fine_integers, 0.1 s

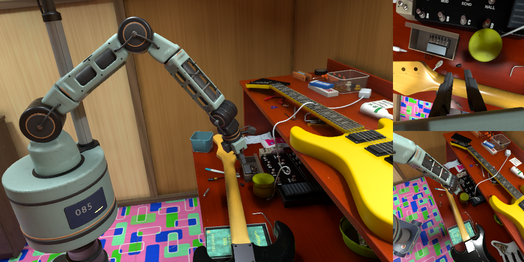R 473 482 112, 9 31 -95, 91 -40 -5, 20. Camera 1032 -351 704, -62 67 -41, 76 65 -10
47251,48230,11244,-24412,-15748,-3586,2034

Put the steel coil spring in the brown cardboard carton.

44287,43368,11261,-22042,-17854,-4331,2043
